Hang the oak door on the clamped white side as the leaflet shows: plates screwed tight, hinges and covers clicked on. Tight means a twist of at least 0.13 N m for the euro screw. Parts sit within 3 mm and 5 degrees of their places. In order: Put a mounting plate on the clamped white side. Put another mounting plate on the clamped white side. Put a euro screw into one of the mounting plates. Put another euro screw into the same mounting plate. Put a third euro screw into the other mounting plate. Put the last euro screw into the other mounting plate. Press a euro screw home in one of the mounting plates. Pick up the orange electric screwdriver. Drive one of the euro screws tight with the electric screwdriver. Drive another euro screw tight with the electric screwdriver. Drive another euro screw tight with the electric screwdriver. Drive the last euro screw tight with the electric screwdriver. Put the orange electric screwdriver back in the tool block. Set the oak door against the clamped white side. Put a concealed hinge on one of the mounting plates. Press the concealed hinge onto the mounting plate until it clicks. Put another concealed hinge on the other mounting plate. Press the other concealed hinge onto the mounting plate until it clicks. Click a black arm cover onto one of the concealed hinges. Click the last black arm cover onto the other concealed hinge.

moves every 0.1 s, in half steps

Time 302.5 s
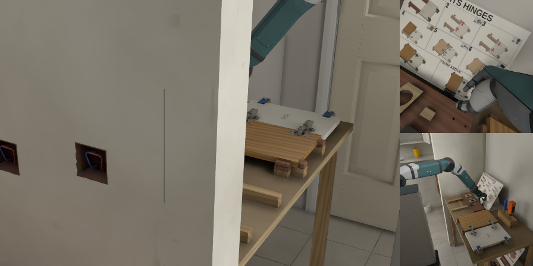C524 R492684650486595474412500547016t515525625i515569626m507544574e586570647

R503494510
R502498506499500498500
R501500502
R500500500500500500500
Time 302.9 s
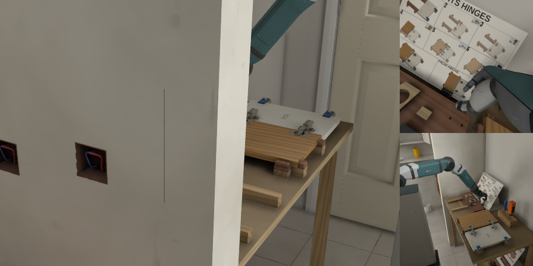C524 R493684651486596474412500547017t515525625i515569626m507544574e586569647

hold
hold
R527502479498500501500
R555502457494500502500
R569500446495500504500
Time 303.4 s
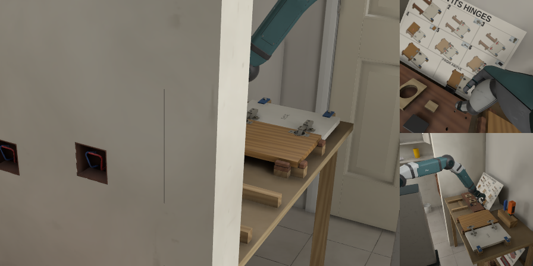C524 R498684647485595473412500547017t515525625i515569626m507544574e586564646

R565502447495500504500
R553502455494500502500
R541502464
R527502474498498501500
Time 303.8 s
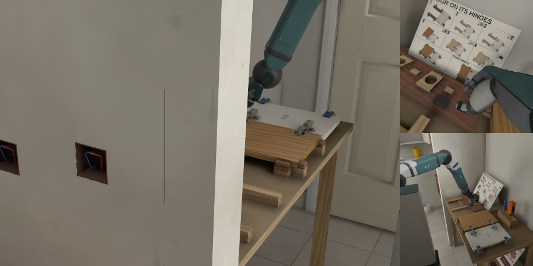C524 R509684639483594470412500547017t515525625i515569626m507544574e586558642

R519502481
R509500489498500501500
hold
hold
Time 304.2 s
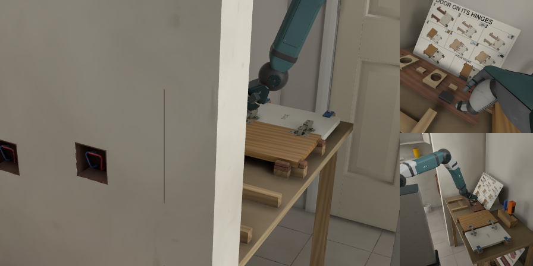C524 R512684636483593468412500547017t515525625i515569626m507544574e586557640

R500500500
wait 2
R485522480496500501500
R471542461492502502500
R474546464
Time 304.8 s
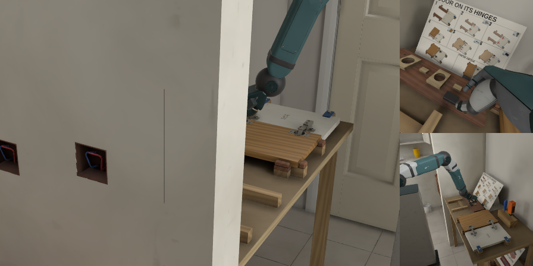C524 R510687633483593467412500547017t515525625i515569626m507544574e585562638

R484536476496500501500
R492526488
R496520493
R498516494501498502500
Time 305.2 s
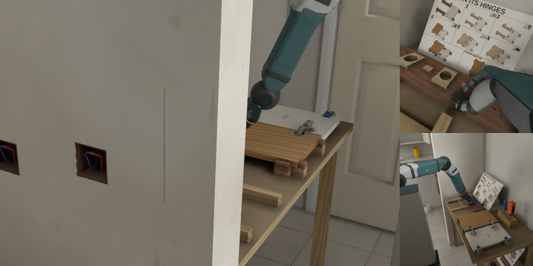C524 R507695628482592464412501547017t515525625i515569626m507544574e585570637

R499510496
R500506500
hold
R500500500
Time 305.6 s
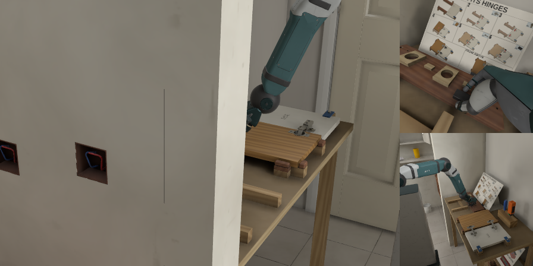C524 R507696628482592464411500546017t515525625i515569626m507544574e585572636

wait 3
Rt500506500i500494500
hold
Rt500506500i500494500
Rt500505500i501493500
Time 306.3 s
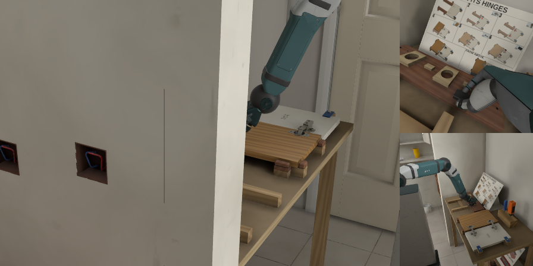C524 R507696628482592464411500546010t515529625i515564626m507544574e585572636

Rt501505498i501494498
Rt501513496i502486495m500500497
Rt502521492i503479491
Rt502522492i503479492m500500497
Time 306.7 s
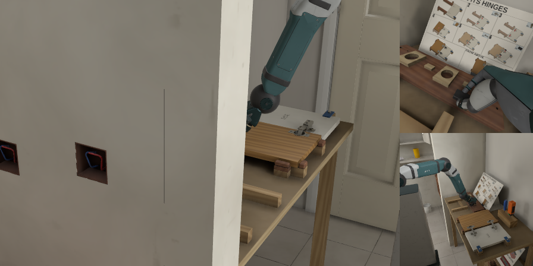C524 R507696628482592464411500546008t515530624i515562625m507544573e585572636

Rt502523492i504479492m500500497
Rm500500497
R500498500m500500497
R500496500m500500497
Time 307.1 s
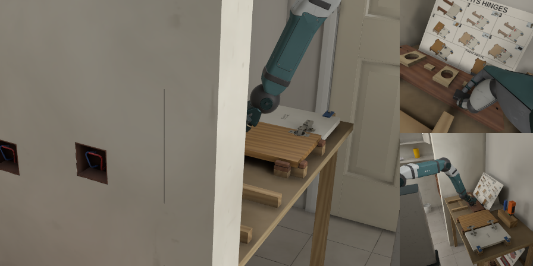C524 R507696628482592464411500546007t515531624i517562625m507544568e585571636

R500494500
Rm500500497
hold
Rt504522492m500500497
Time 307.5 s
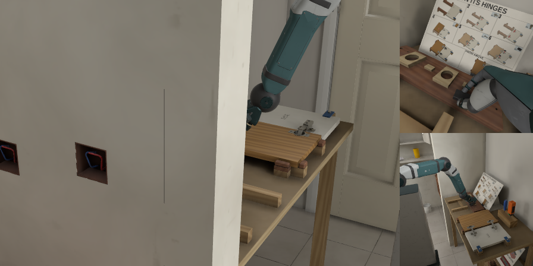C524 R507695628482592464411500546007t514531624i517562625m507544565e585571636

hold
R500496500
R500490500
R500486500
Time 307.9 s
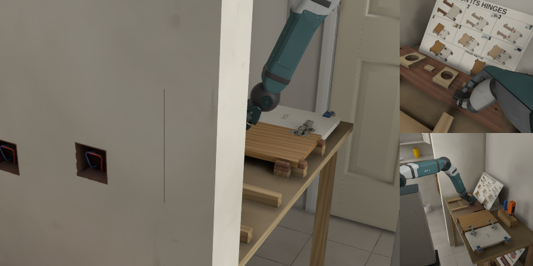C524 R507695628482592464411500546007t515531624i517562626m507544563e585570636

R500484500
R494470502
R480446504
R456440508
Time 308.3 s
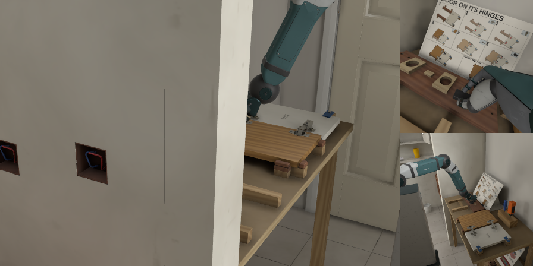C524 R505688628481592465411500546007t515531624i517562626m507544563e585564636

R432456512499502498500
R427476513
R439484512502500499500t504521493m500501499
R461490509
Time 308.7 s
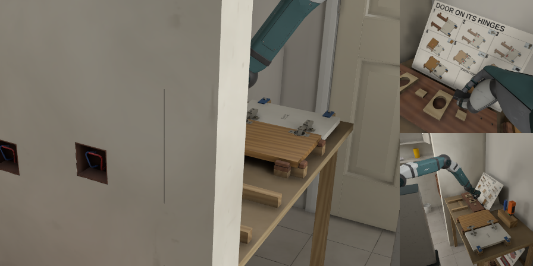C524 R491681630482592465412501547007t515531624i517562626m507544563e585567637

R484494503
R496498501
hold
hold
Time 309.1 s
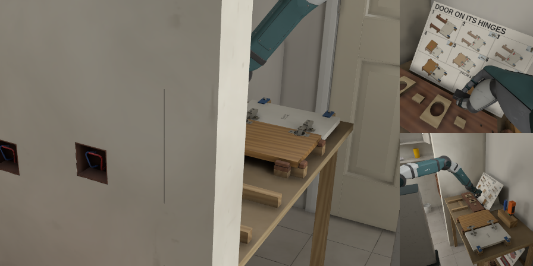C524 R489680631482592465412500547007t516531624i517562625m507545562e585568638

B498500500
B491500500
B480500500
B470500500
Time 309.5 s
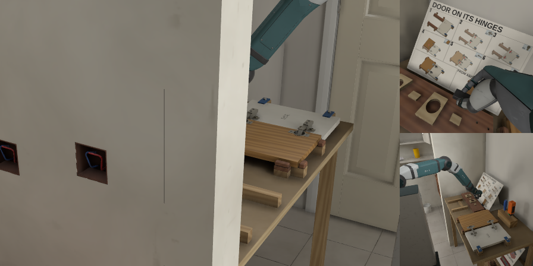C524 R491681635482592466412500547007t516531624i517562625m507545562e587568641

B460500500
R503498501 B452500501
B445500501
B439500501
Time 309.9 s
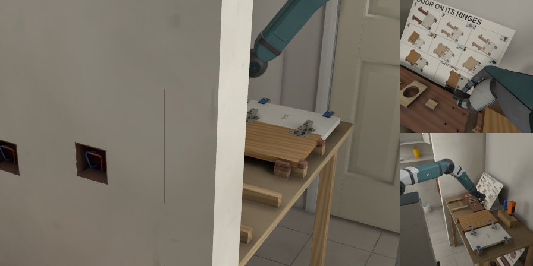C524 R502680653482592466412500547007t516531624i517562625m507545562e597568658

Rt504522492 B434500500
B431500501
B430500501
B431500501
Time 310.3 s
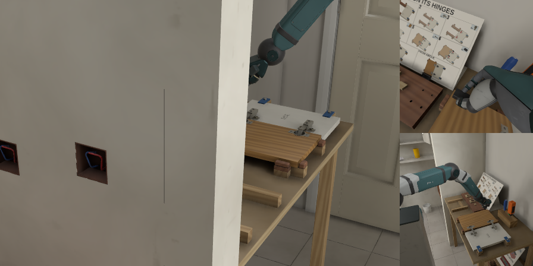C524 R516680679482592465412500547007t517531624i517562626m507545562e611568683

B433500500
B437500500
B443500501
B450500501
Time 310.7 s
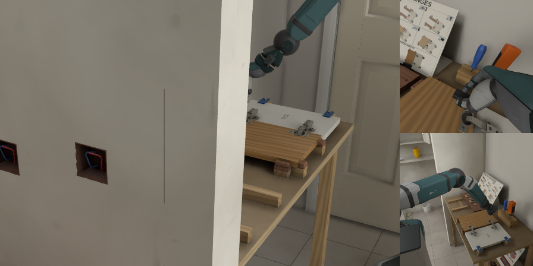C524 R528680699482592465411500546007t517531624i517562626m507545562e624568706

B457500500
B466500500
B476500500
B487500500
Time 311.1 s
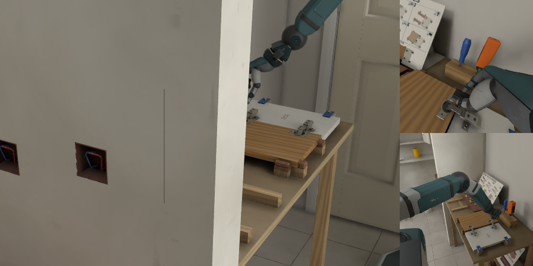C524 R535680712482592465411500546007t517531624i517562626m507545562e631568719

hold
hold
hold
hold
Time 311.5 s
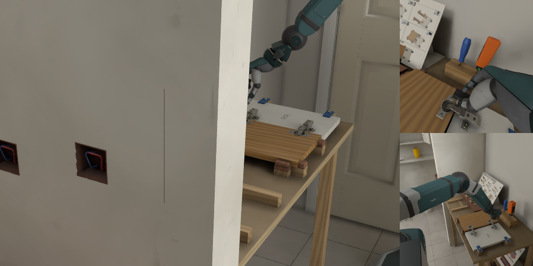C524 R536680713482592465411500546007t518531624i517562626m507545562e632568720

hold
hold
hold
hold
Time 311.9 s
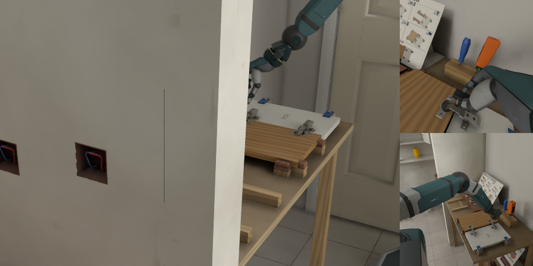C524 R536680713482592465411500546007t518531624i517562626m507545562e632568720

hold
hold
hold
R526512523498504501500
R550522543498510501500
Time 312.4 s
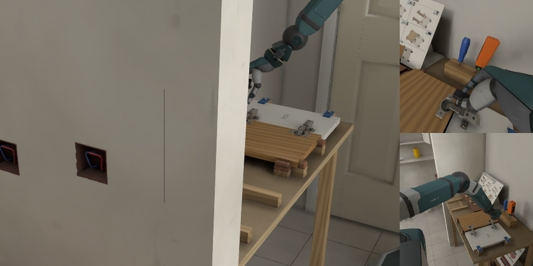C524 R537681714481592465412500548007t518531624i517562626m507545562e632567721

R547524540498508501500
R527522525500506500500t501521493
R511520509500502500500
R503518503
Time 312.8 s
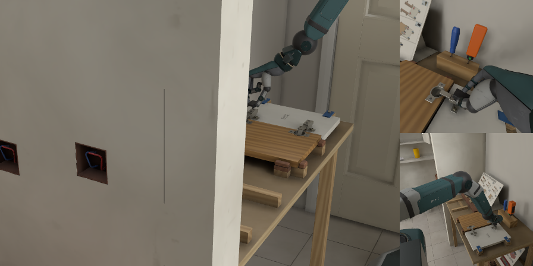C524 R544686720479591465414500551007t517531624i517562626m507545562e632567724

hold
hold
hold
hold
hold
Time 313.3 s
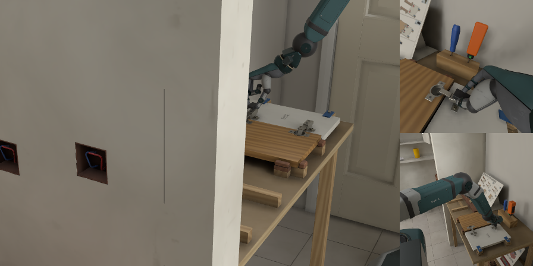C524 R544687720479592465414500551008t517531624i517562625m507545562e632568724

R500500500506494498500
R497502499509490495500
R497504499
R500506500502498499500
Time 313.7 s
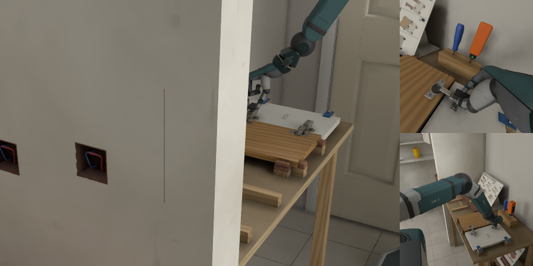C524 R544688720483593468412500548008t517531624i517562625m507545562e632569724

R500508500
R500508500
R500508500
R500508500
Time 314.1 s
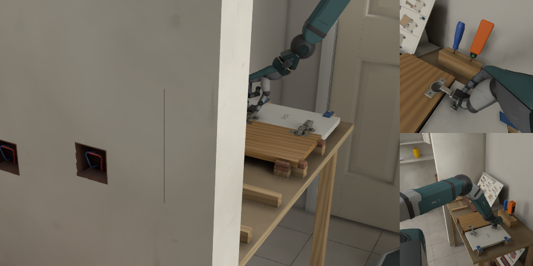C524 R544690720483593468412499547008t517531624i517562625m507545562e632570724

R500510500
R500510500
hold
hold
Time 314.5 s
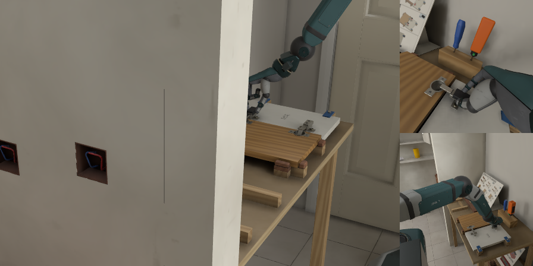C524 R544691720482593468412499547008t517531624i517562625m507545562e632572724

R500508500
R500514500
R500516500
R500520500
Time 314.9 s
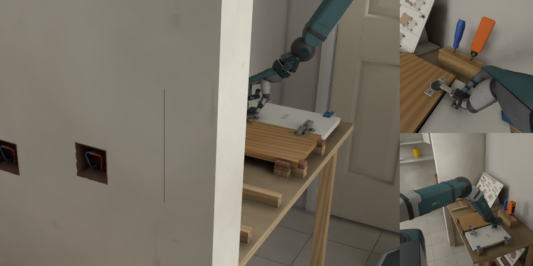C524 R544691721482593468412499547008t517530624i517561625m507545562e632573724

R500522500
R502524499
hold
hold
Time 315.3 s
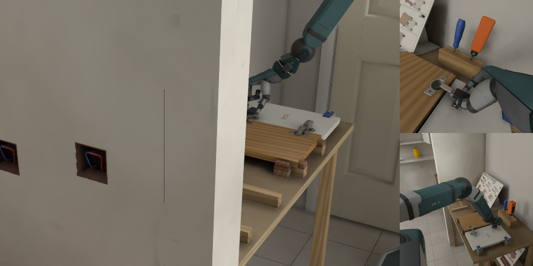C524 R544692721481593468412499547008t517530624i517561625m507545562e632574724

R500514500
R500508500
R500504500
R500500500
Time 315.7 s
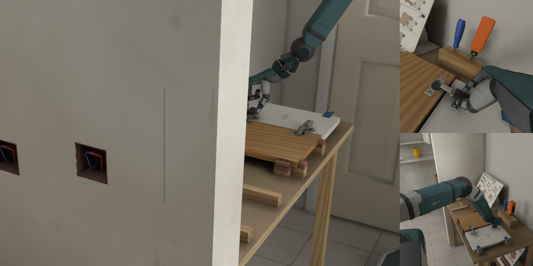C524 R544691720482593468412499547008t517530624i517561625m507545562e632573724

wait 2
Rt500517495i501484494
Rt500506499i500494499
R500500500t500499500i500501500
R502498499t501497500i501503500
R502490499t501495500i501505500
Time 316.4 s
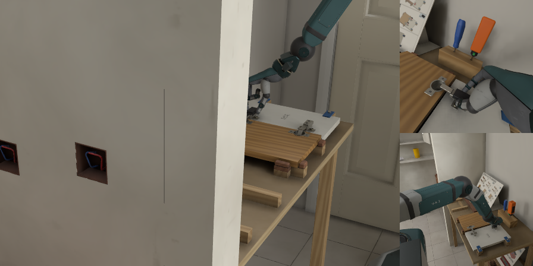C524 R544691720483593468412500547012t517528625i517564626m507545562e632572724

R501474496502498499500t499483500i500517500m500499505
R499436477508488499500t499486500i499518500m500498507
R499402452514476498500i499512500m500499509
R499402420522462497500t499497500
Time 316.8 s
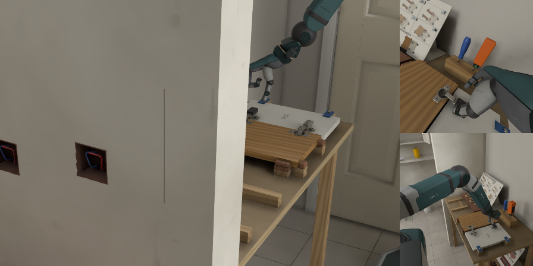C524 R544676714486595473407497536033t516514625i516581626m507543570e632560722

R501420399529450499500i499500500m500500505
R501434388534444500500
R501436386534444500500
R503438386532444500500
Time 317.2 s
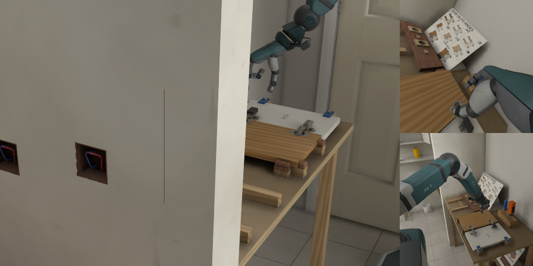C524 R545662692493599493400493495034t515513625i515581626m507543574e635548711

R505438385530444503500
R512442381530444503500
R520448376529444505500
R538460370524448509500
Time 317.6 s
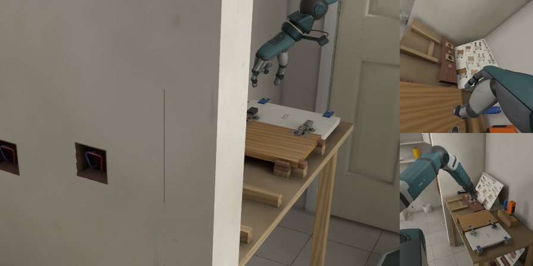C524 R548651668488599511411495454034t515513625i515581626m507543574e640541699

R552470368519452513500
R562478366515454514500
R564484368513456515500
R566486367513456515500
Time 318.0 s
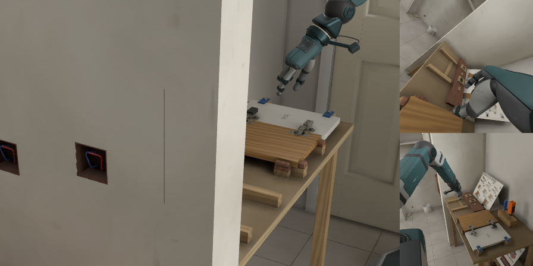C524 R560646641473595516433493426034t515513625i515581626m507543574e647536687

R565486370513456515500
R565486370512456517500
R567486371512458517500
R567484371510458518500
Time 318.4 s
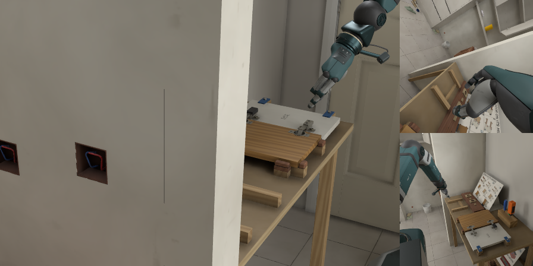C524 R572643618458590514457494410034t515513625i515581626m507543574e655534675

R567484371510458518500
R565486371509460520500
R565488371509460520500
R568486373509462520500
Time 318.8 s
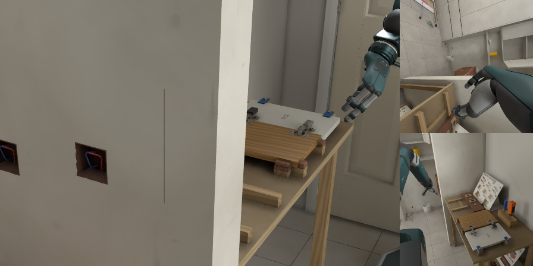C524 R585640591442582505486497401034t515513625i515581626m507543574e662537664

R565486376507464521500
R555488398506470517500
R541492426504478513500
R528494451501486508500
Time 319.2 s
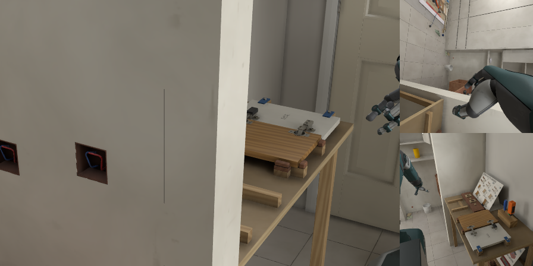C524 R596637568432573494510502401034t515513625i515581626m507543574e668542656

R517496469500492506500
R510498484
R504500494500498500500
R501500497
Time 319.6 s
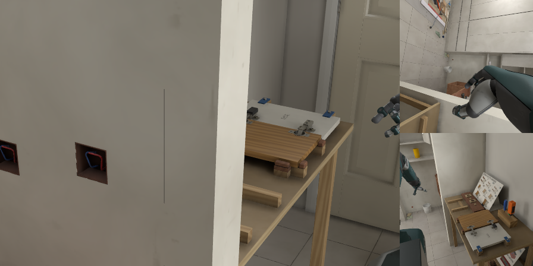C524 R598636565431572493512502401034t515513625i515581626m507543574e670543655

hold
hold
B504500493
B510500481
R496502499500500500500 B517499466
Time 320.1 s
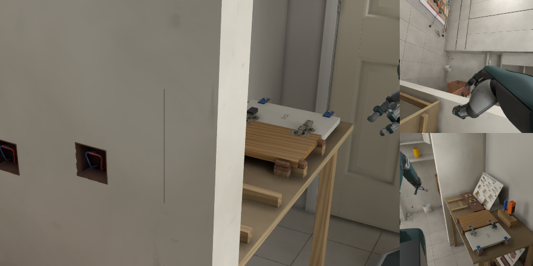C524 R596636566431572493511502401034t515513625i515581626m507543574e667543654

R494504500 B523499454
B529499444
B534498435
R498500501 B538497427
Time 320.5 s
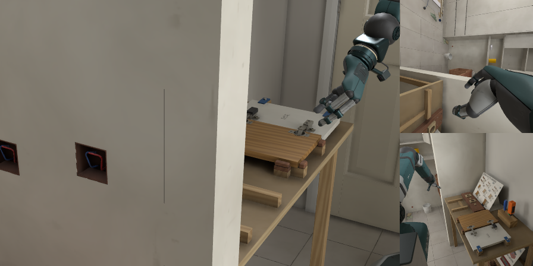C524 R562636580431572505494502400034t515513625i515581626m507543574e649543655

B540497424
B540497424
B539497425
B537497430
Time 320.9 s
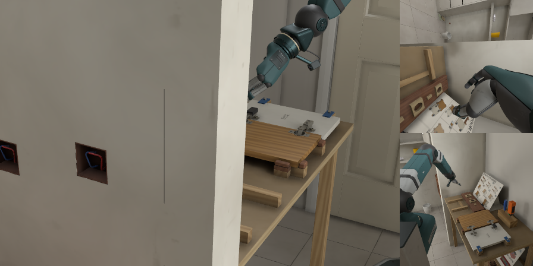C524 R521636607434572521472502404034t515513625i515581626m507543574e623543660

B533498437
B528498446
B523499456
R504496501 B517499469
